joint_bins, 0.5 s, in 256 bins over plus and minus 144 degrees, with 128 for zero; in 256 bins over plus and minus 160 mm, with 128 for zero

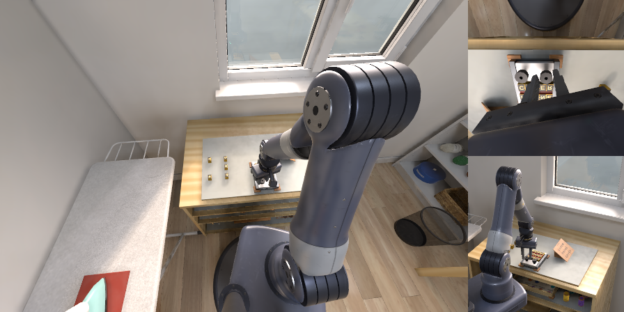R joints -24 33 114 0 34 166, 363 136 65, -1 0 -100, -61 79 0, 30. Torso joints 509. Base. Head 15 55. Camera 11 173 724, 56 15 -82, 26 -97 0

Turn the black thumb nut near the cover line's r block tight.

128 128 128 128 128 82 69 128 128 128 128 128 128
